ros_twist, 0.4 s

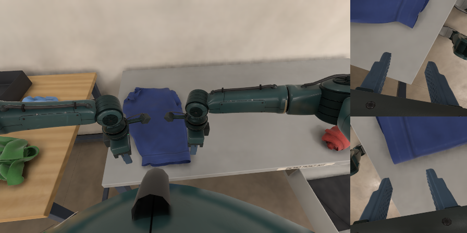R 427 -104 273, 0 -1 -100, 99 -11 0, 50. L 405 124 294, 0 -1 -100, -99 -17 0, 50. Base. Head -6 49. Camera 107 -8 801, 66 -7 -75, -10 -100 0

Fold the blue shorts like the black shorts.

right_twist: {linear: {x: 0.018, y: 0.035, z: -0.063}, angular: {x: 0.00, y: 0.01, z: 0.16}}
right_gripper: {position: 0.050}
left_twist: {linear: {x: 0.056, y: -0.124, z: -0.077}, angular: {x: 0.01, y: 0.01, z: -0.22}}
left_gripper: {position: 0.050}
cmd_vel: {linear: {x: 0.000, y: 0.000}, angular: {z: 0.000}}
head: {pan: 0.00, tilt: 0.00}
